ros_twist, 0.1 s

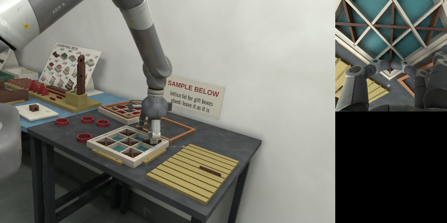R 599 186 27, 2 -1 -100, 27 96 0, 0, tips 0 -13 158, 30 111 168, 0 8 160, -30 111 168. Camera 175 -613 447, 49 81 -31, 87 -48 11

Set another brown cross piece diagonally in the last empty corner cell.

twist: {linear: {x: -0.002, y: 0.002, z: -0.007}, angular: {x: 0.03, y: 0.02, z: 0.01}}
gripper: {position: 0.000}
thumb: {thumb_x: 0.000, thumb_y: 0.000, thumb_z: 0.000}
index: {index_x: 0.000, index_y: 0.000, index_z: 0.000}
middle: {middle_x: 0.000, middle_y: 0.000, middle_z: 0.000}
ring: {ring_x: 0.000, ring_y: 0.000, ring_z: 0.000}
